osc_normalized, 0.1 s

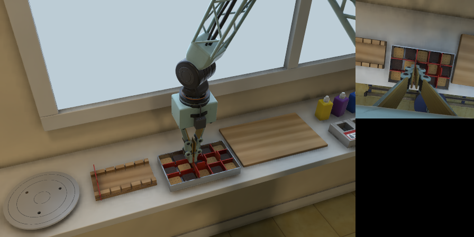R 662 332 72, 6 0 -100, -1 -100 0, 2. Camera -145 655 873, 76 -26 -60, -33 -94 -1

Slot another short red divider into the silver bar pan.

[0.000, -0.003, -0.026, 0.000, 0.000, 0.000, 1.00]
